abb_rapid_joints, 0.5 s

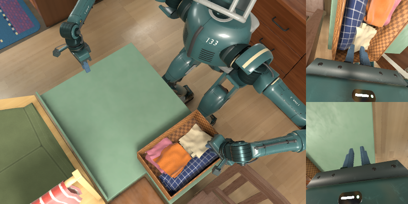R joints 100 51 -102 85 -71 79 32, 518 -256 81, 0 25 -97, -1 -97 -25, 20. L joints 97 95 -91 120 114 -85 33, 322 347 98, -1 -41 -91, 13 -91 40, 17. Torso joints 247. Base. Camera 734 437 1212, -28 -31 -91, -79 61 4
T_ROB_R: MoveAbsJ [100.4,50.9,-101.7,85.3,-70.6,79.1,32.2], vmax, fine, tool0;
T_ROB_R: g_MoveTo 19.9;
T_ROB_L: MoveAbsJ [96.8,94.8,-91.3,119.7,114.2,-85.1,32.6], vmax, fine, tool0;
T_ROB_L: g_MoveTo 16.7;
Set_torso [246.8];
Set_base [0.0,0.0,0.0];

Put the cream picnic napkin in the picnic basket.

T_ROB_R: MoveAbsJ [103.2,49.9,-101.3,85.0,-71.0,82.8,33.9], vmax, fine, tool0;
T_ROB_R: g_MoveTo 32.2;
T_ROB_L: MoveAbsJ [101.0,90.1,-83.8,119.6,113.4,-96.3,39.6], vmax, fine, tool0;
T_ROB_L: g_MoveTo 27.6;
